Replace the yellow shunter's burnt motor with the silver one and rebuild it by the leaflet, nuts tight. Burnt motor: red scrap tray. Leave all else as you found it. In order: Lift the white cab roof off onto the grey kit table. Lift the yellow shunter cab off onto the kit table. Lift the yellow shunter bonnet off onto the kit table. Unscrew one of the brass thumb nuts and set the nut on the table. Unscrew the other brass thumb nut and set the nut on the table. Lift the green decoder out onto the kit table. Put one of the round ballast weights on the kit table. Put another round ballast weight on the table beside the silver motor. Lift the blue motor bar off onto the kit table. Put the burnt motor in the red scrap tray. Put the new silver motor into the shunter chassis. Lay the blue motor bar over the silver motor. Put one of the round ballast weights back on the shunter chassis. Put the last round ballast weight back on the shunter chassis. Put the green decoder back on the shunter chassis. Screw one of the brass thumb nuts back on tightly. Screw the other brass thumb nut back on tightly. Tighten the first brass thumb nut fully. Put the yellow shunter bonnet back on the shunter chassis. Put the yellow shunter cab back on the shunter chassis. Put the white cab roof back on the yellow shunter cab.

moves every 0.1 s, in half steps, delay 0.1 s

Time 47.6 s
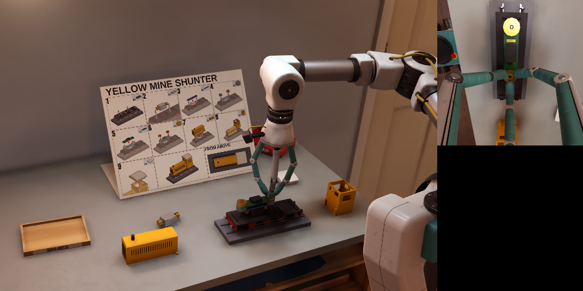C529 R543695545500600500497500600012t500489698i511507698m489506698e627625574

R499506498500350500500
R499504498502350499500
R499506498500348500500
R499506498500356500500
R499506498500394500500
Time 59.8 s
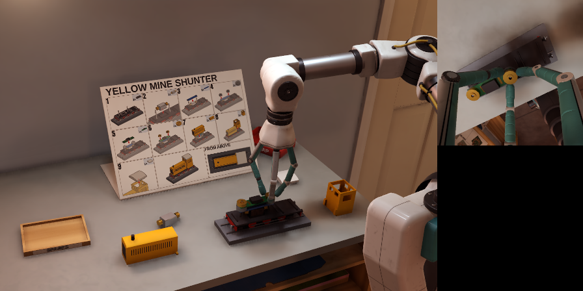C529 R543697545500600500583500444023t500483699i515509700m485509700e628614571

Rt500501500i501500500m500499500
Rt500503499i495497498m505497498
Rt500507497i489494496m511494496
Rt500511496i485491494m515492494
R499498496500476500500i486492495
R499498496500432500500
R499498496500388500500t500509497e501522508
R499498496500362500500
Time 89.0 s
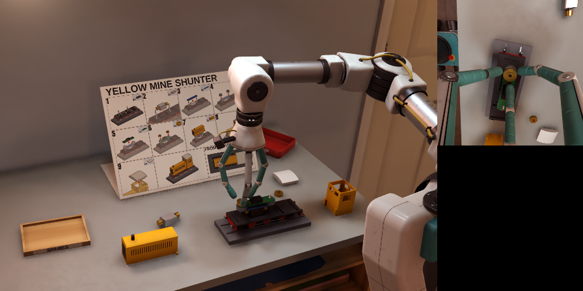C529 R525694537500600500502500600029t500479700i518510700m482510700e608625569

R499498498500664500500
R499498496500662500500e503476495
R501498496501662497500
R499498498502662499500
R499498496500664500500
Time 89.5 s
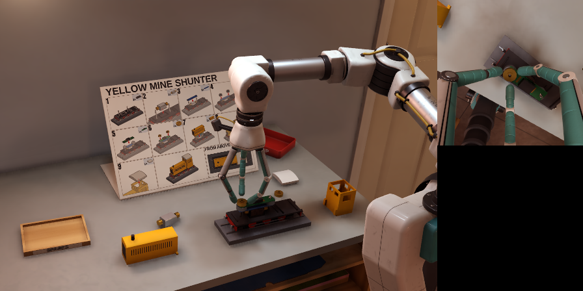C529 R525694538500600500591500542029t500479700i518510700m482510700e609621568

R499498498500664500500
R499498498500664500500
R499498498500664500500
R499498496502662499500e503468491
R501498496500662500500
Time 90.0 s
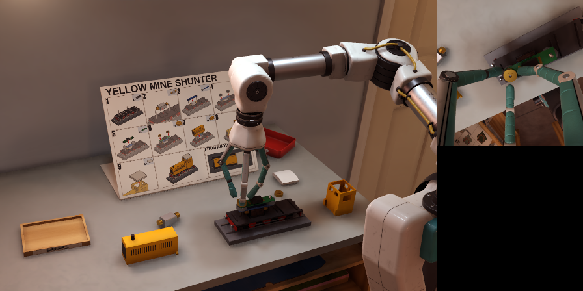C529 R525694538500600500578500437029t500479700i518510700m482510700e609616567

R501498496500662500500
R499498498500664500500e500468487
R499500498500664500500
R499504498499656498500
R499508498500614500500
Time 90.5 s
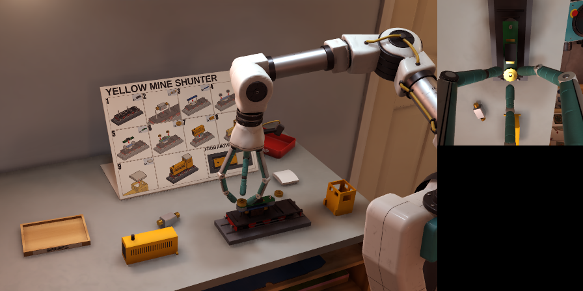C529 R525694538500600500479500402029t500479700i518510700m482510700e609609564

R499510498500566500500
R499510496
hold
R499504496
hold
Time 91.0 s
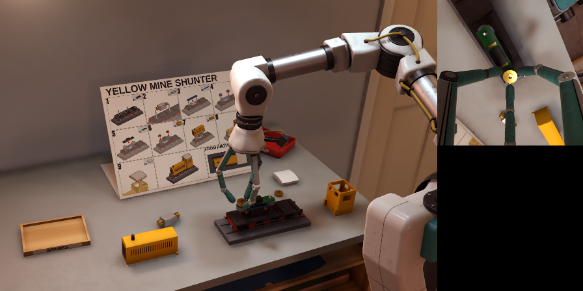C529 R525696538500600500443500418029t500479700i518510700m482510700e609607563

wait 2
Rt500503500i498498500m503499500
Rt500505500i496497500m505497500
Rt500505500i495497500
Rt500506500i499500500m504497500
Rt500503499i496498499m503498499
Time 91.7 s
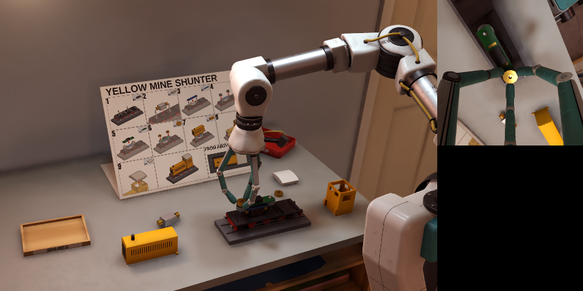C529 R525697538500600500443500418022t500483700i516509700m485508700e609607563

Rt500507497i491495496m509495496
R501498496500492500500t500508497i488493496m511494496
R501498496500454500500i489494496m510494496
R501498497500410500500e502516508
R499498498500374500500
R499498498500358500500i492493497
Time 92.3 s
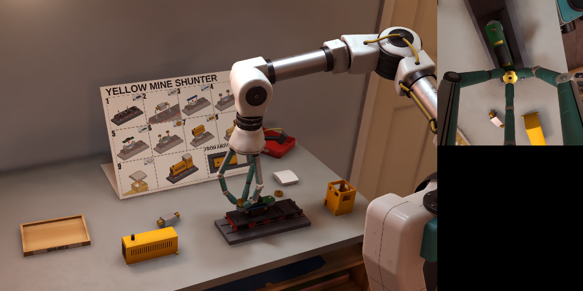C529 R525697538500600500467500406020t500484699i514509699m485507699e609608564

R499498498500352500500
R499496498500350500500t500508497i491491496m513495496
R499498498500350500500t500507498i492492497m512496497
R499498498500350500500m512496496
R499498498500350500500t500508497i491491496m513495495e499528509
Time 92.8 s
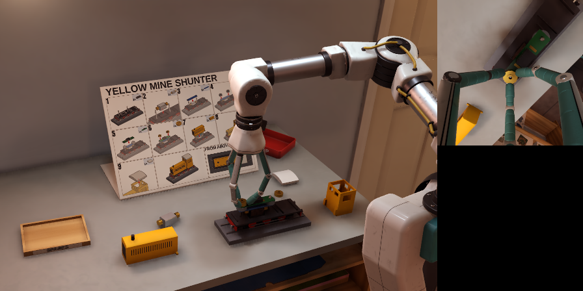C529 R525697537500600499562499422019t500484699i514509699m486508700e609615566

R499498498501350502500t500507498i494491497m512496496
R499498498501350502500m512497496
R499496498501348502500t500508498i494490497m513496496
R499498498500348500500t500509497i490490496m515494495
R499498498500348500500t500511496i488490495m515493494e499518504
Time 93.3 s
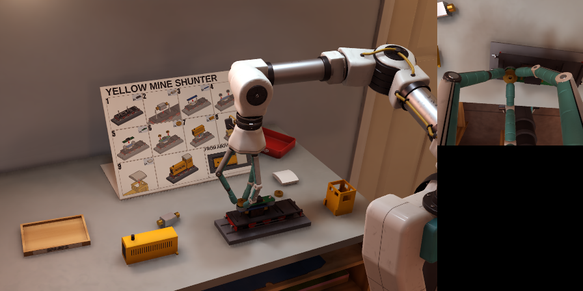C529 R525697537500600500599500512020t500484699i515508699m486508699e609620568

R499498498500350500500i488491495
R499496498501350502500
R499498498501350502500
R499498498500350500500
R499496498500350500500
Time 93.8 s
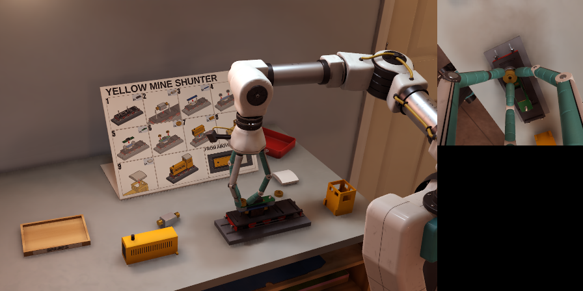C529 R525697538500600500541500591019t500484699i514508699m486507699e608624569

R499496498500350500500
R499496498500348500500t500509498i491491496m514498496e501516504
R499498498500348500500i490491496m514496496
R499498496500348500500t500509498i490492497m512496497
R499498496500350500500t500510497i488493496m512494496
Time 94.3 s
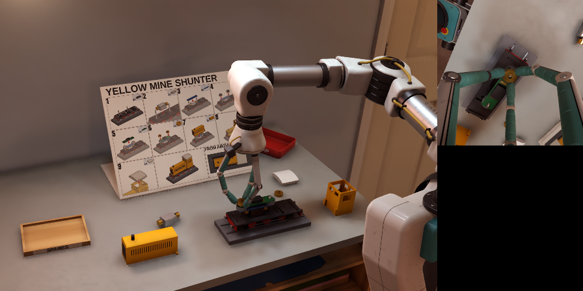C529 R525696538500600500443500582020t500483699i515507699m488508699e608628569

R499498496500350500500t500511496i486492495m513493495
R499498496500356500500
R499498496500394500500
Rt500510497i487490495m514493495
R499498496500476500500t500508498i489491496m512494496
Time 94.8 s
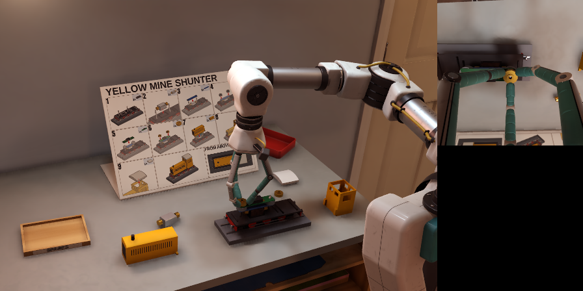C529 R525696538500600500400500505019t500484699i515508699m487508699e608631570

Rt500507498i491493496m510495496
hold
hold
R499488496t500504499i495497498m505498498e502492499
R499480496500508500500t500501500i500500501m501500500e504484499
R499480498500548500500t500499500i501500500m499500500
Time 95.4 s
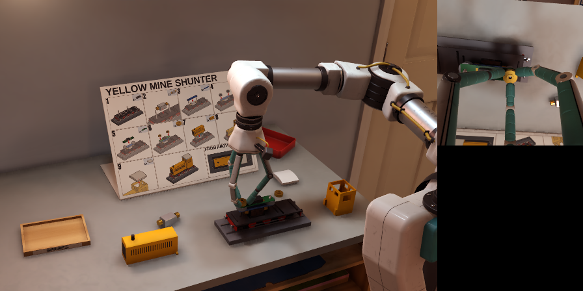C529 R525696538500600500400500499020t500484699i515508699m486508699e607631570

R499484498502596499500t500498500i502501500m499501500
R501494497502636499500t500495500i504503500m495502500
R499498498500654500500
R501498496500660500500e506482498
R499498498500662500500
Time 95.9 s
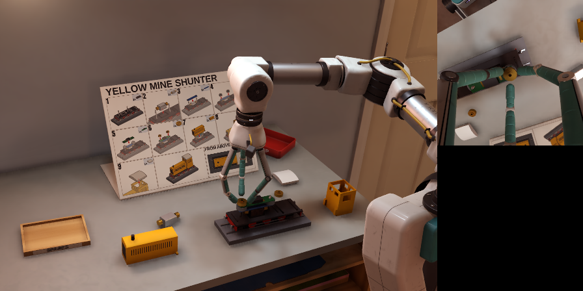C529 R525694538500600500417500556028t500480699i518510700m483510699e608628569

R499498498500664500500
R499498496500664500500
R499498498500664500500
R501498497500662500500e503482497
R501498496502662499500
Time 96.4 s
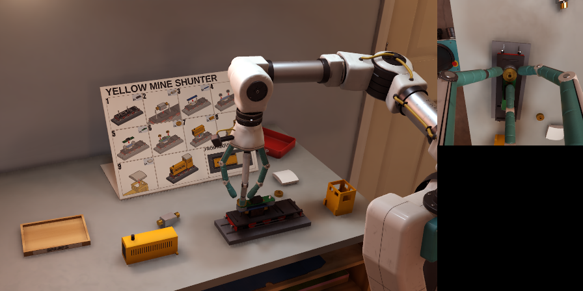C529 R525694538500600500514500599029t500479699i519511700m482510699e608624569

R501498496502662499500
R499498498502664499500e504474494
R499498498500664500500
R499498498500664500500
R499498498500662500500
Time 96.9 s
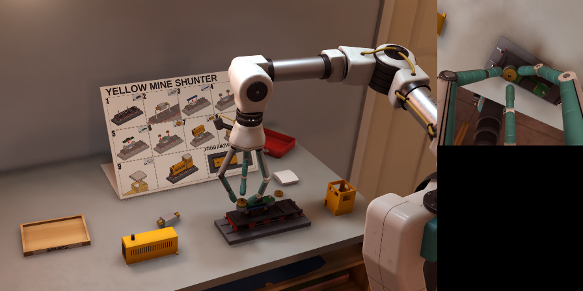C529 R525694538500600500595500532029t500479699i519511700m482510699e609619568

R499498496500662500500
R499498496500662500500
R499498496502664499500e505464490
R499498496500664500500
R499498498502664499500
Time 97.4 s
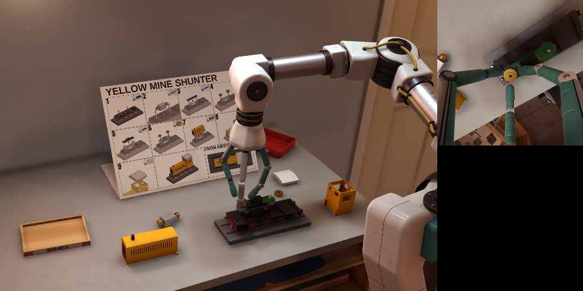C529 R525694538500600500571500430029t500479699i519511700m482510699e609614566

R499498498500664500500
R499500498500662500500e501464485
R501504497500654500500
R499508496500614500500
R499510496
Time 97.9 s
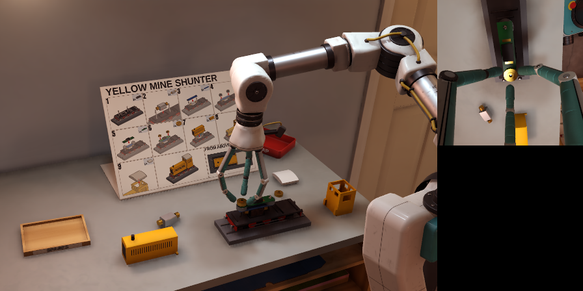C529 R525694538500600500469500405029t500479699i519511700m482510699e609606563

R499510496
R499508498
R501504497500502500500
hold
hold
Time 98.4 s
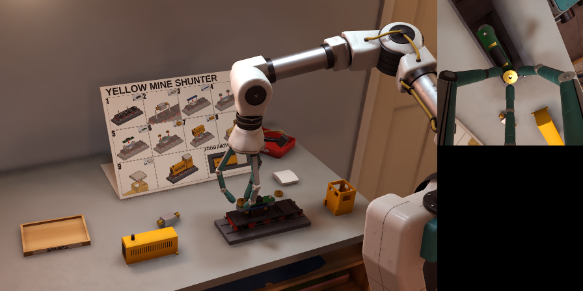C529 R525696538500600500443500418029t500479699i519511700m482510699e609605562

hold
Rt500502500i497499500m502499500
Rt500504500i495498500m504498500
Ri495497500
Rt500504500i495497500m503498500
Rt500504500i500500499m499500500
Rt500503499i495497498m505497499
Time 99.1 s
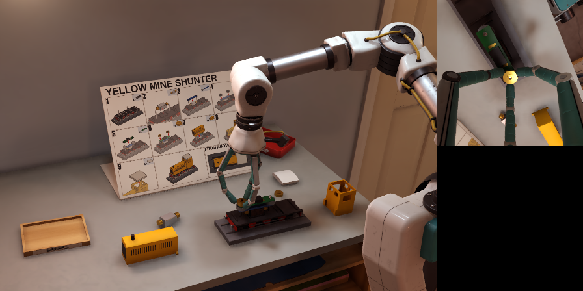C529 R525697538500600500443500418022t500483700i515509700m484509700e609605562

Rt500507498i489494496m510494497
Rt500510496i484491494m515491494
R499498496500492500500t500506498i489494497m510494497
R499498498500454500500m509495497
R499498498500410500500
R499498498500376500500
R499498498500358500500
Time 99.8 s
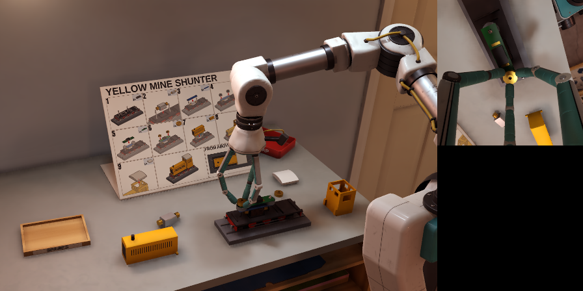C529 R525697538500600500459500409020t500484699i514509700m485508699e609607563

R499498496500352500500e500532513
R499498498500350500500i491493496m510497496
R499498498500350500500t500507498i490492496m512496496
R499498498500350500500t500508497i489491495m514496495
R499498496501350502500t500510497i488490495m515495495
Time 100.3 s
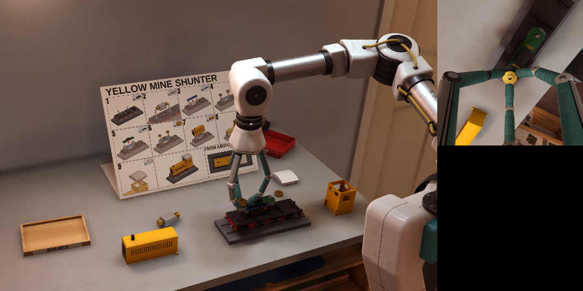C529 R525697538501600499554499416020t500484699i513509699m485508699e609613566

R499498496501350502500t500506498i494491497m511498497e503526510
R499496496501350502500
R499496498500350500500t500507498i493490497m513497496
R499498498500350500500i490492496
R499498498500350500500i489492496
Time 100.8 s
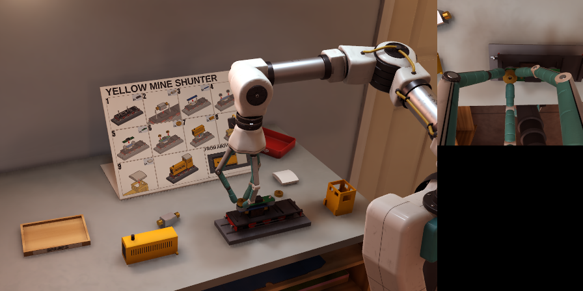C529 R525696538500600500600500502020t500484699i514508699m486508699e609619567

R499498498500350500500t500509497i487492495m513494495
R499498498500350500500i488492495e502520506
R499498498500350500500i487491495m514494495
R499498498500350500500
R501496497500350500500i489492496m513496496
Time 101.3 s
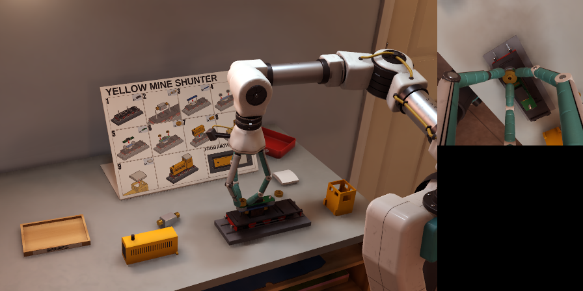C529 R525697538501600500551500586019t500484699i513508699m486508699e608623569

R499496498500350500500t500508498i491493497m511497497
R499494498500350500500i491493496
R499494498500350500500i489492496m511497497e501516504
R501494497500350500500t500510497i488492495m513496496
R499492498500350500500i487491495m513495496
